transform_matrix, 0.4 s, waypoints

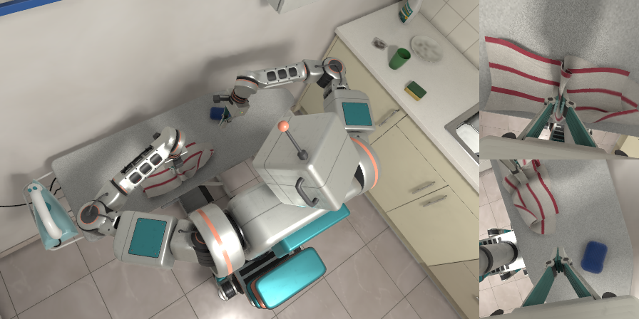R 484 -25 988, 0 25 -97, 100 -5 -1, 0. L 422 229 900, 0 -1 -100, 6 -100 1, 3. Camera -42 426 2141, 28 -34 -90, -50 -85 17
right matrix: 0.055 0.998 0.005 0.484 0.968 -0.054 0.246 -0.025 0.246 -0.009 -0.969 0.988; gripper: 0.000
left matrix: 0.998 0.055 -0.002 0.422 0.055 -0.998 -0.012 0.229 -0.003 0.012 -1.000 0.900; gripper: 0.003

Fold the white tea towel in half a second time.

right matrix: 0.025 1.000 -0.001 0.463 0.962 -0.023 0.274 0.040 0.274 -0.008 -0.962 0.926
left matrix: 0.998 0.063 0.005 0.423 0.063 -0.990 -0.127 0.227 -0.003 0.127 -0.992 0.899; gripper: 0.026
